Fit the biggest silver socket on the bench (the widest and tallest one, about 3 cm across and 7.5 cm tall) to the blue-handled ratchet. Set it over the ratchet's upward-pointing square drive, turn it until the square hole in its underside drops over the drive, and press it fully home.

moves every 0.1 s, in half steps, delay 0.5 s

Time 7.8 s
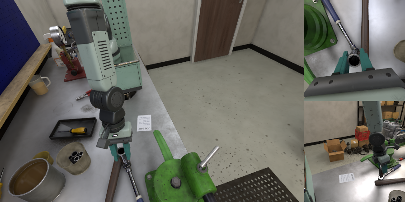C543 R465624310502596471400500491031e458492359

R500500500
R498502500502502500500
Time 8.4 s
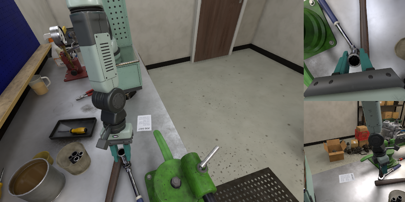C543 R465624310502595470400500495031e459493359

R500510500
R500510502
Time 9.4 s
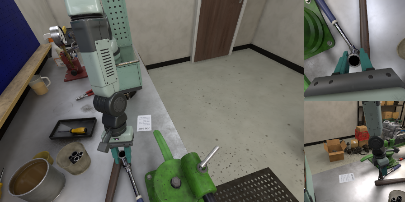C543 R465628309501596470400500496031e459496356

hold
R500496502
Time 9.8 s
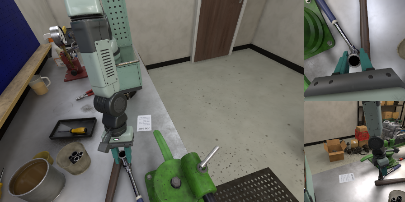C543 R465628309501595470400500495031e458496356

hold
hold
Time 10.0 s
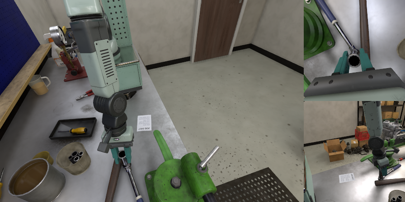C543 R465628309501595470400500495031e458496356

R500500500
R500504500
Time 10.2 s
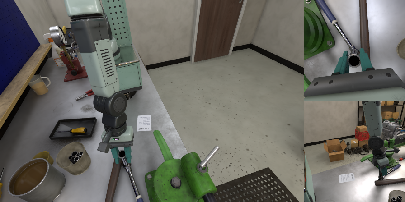C543 R465628310501596471400500496031e459496356

hold
R498502500500500500532
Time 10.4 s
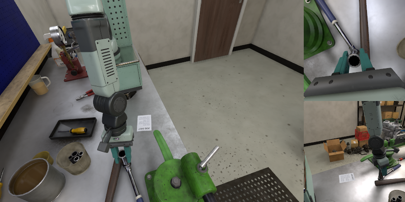C543 R465628310501596471400500495031e459496357

R500504500
hold
hold
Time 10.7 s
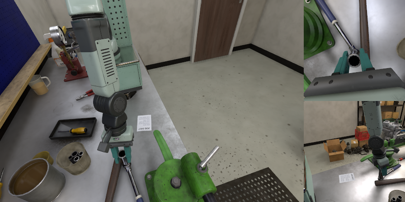C543 R465628310501596471400500495031e459496357

hold
hold
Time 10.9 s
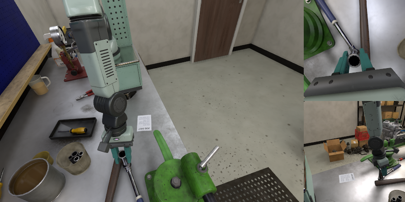C543 R465628309501595470400500496031e458496356

R500496502
R500482506
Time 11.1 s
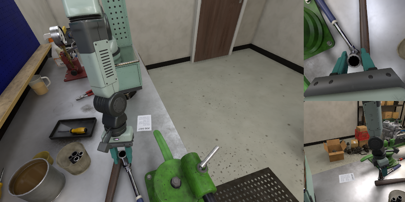C543 R465628309501595470400500495045e458496356

R500464512
R499444518
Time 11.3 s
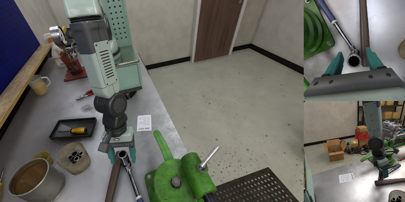C543 R465629309501595470400500495063e458497356

R497430520498500500500
R499420522496500500500
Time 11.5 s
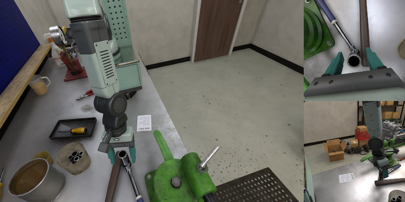C543 R465629310501595470400500495063e458497356

R499422524496500500500
R499440518496500500500
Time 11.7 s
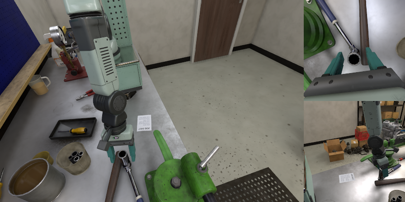C543 R465626310501595470400500495063e458495357

R500456512496500500500
R500478508
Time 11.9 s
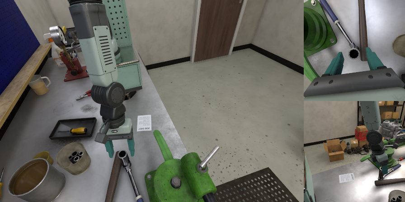C543 R465619312501595470400500495063e459490361

hold
hold
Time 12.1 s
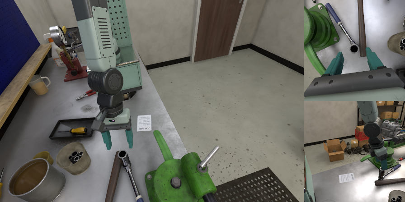C543 R465610315502595468400500495063e460483369

hold
hold
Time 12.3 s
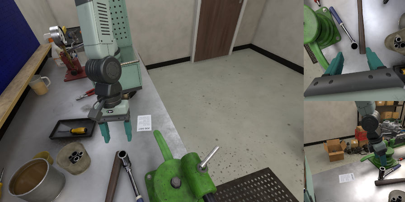C543 R465604317502594466400500495063e461478375

hold
hold
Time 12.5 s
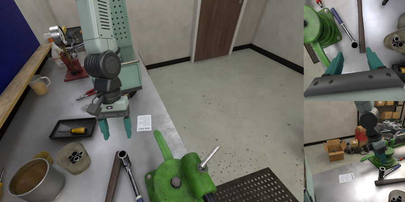C543 R465602318502594466400500495063e462476378

hold
hold
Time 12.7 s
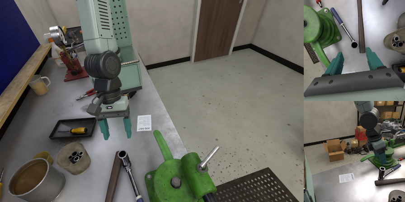C543 R465602318502594466400500495063e462476378

hold
hold
